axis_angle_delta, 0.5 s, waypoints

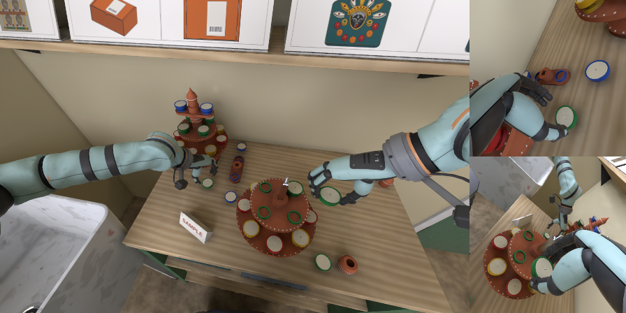R 372 -158 993, 0 -1 -100, 38 93 -1, 31, tips 13 17 104, 18 61 105, 3 62 106. L 529 121 816, 0 0 -100, -71 70 0, 43, tips 13 -11 104, 17 -67 105, 3 -67 105. Base. Camera 192 4 1289, 67 5 -74, 6 -100 -1

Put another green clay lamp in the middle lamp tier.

right position: -0.4 9.7 -1.8; rotation: 0.85 0.06 0.52 0.5; gripper: 1.7; thumb: 0.1 1.0 -0.2; index: 0.0 -0.7 -0.1; middle: 0.0 -0.5 -0.1
left position: 0.0 0.0 0.0; gripper: 4.3; thumb: 0.0 0.0 0.0; index: 0.0 0.0 0.0; middle: 0.0 0.0 0.0
base: 0.1 0.0 0.1
